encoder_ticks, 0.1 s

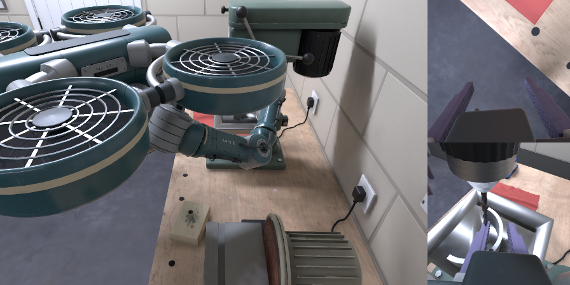R joints 53 23 -36 78 80 -69 -40, 470 -17 223, 28 77 -57, 94 -34 0, 27. L joints 48 64 -56 109 72 -91 39, 310 283 103, 0 0 -100, 0 -100 0, 80. Torso joints 668. Camera -258 -628 739, 56 59 -59, 72 -69 0
2646,2310,1640,2941,2961,1260,1590,27,2596,2773,1409,3283,2870,1013,2496,80,668

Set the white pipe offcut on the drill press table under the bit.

2644,2340,1655,2976,2976,1239,1604,27,2596,2773,1409,3284,2870,1013,2496,80,668
